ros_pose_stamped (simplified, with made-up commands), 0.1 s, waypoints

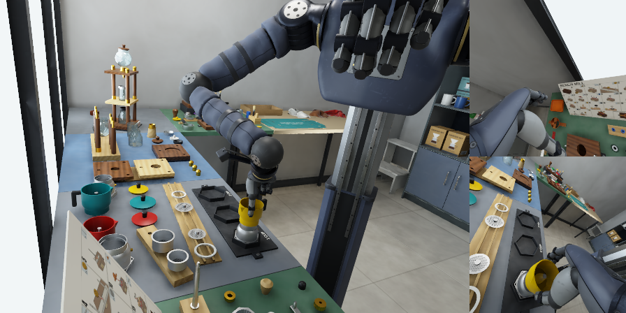R 246 -211 119, 0 0 -100, -91 -42 0, 59, tips 14 10 124, 23 83 126, 6 84 125, -10 43 56, -22 42 51. L 630 39 536, 0 0 -100, -100 0 0, 96, tips 15 12 123, 21 -106 124, 4 -106 125, -13 -107 122, -28 -104 102. Base. Camera 949 86 538, -83 -43 -35, -50 86 11
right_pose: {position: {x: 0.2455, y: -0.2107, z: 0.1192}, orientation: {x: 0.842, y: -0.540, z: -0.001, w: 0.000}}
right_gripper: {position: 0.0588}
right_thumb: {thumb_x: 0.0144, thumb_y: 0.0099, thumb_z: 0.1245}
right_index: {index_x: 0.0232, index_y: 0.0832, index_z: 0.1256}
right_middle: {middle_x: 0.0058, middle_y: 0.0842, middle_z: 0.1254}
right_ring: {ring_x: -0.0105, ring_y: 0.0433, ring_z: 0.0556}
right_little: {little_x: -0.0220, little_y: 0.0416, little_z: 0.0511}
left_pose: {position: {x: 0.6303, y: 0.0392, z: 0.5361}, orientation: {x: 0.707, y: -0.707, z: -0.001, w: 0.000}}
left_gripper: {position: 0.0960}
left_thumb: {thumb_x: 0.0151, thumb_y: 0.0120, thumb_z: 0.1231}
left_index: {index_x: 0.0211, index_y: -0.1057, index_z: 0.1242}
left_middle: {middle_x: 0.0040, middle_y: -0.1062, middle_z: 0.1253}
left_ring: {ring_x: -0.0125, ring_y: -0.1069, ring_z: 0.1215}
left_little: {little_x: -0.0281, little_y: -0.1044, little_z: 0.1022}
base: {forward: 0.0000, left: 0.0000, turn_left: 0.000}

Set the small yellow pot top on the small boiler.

right_pose: {position: {x: 0.2458, y: -0.2106, z: 0.1150}, orientation: {x: 0.840, y: -0.542, z: 0.000, w: 0.000}}
right_gripper: {position: 0.0446}
right_thumb: {thumb_x: 0.0172, thumb_y: 0.0516, thumb_z: 0.1136}
right_index: {index_x: 0.0221, index_y: 0.0622, index_z: 0.1225}
right_middle: {middle_x: 0.0053, middle_y: 0.0631, middle_z: 0.1203}
right_ring: {ring_x: -0.0103, ring_y: 0.0428, ring_z: 0.0557}
right_little: {little_x: -0.0216, little_y: 0.0416, little_z: 0.0511}
left_pose: {position: {x: 0.6305, y: 0.0391, z: 0.5361}, orientation: {x: 0.707, y: -0.707, z: -0.001, w: 0.000}}
base: {forward: 0.0005, left: 0.0000, turn_left: -0.001}
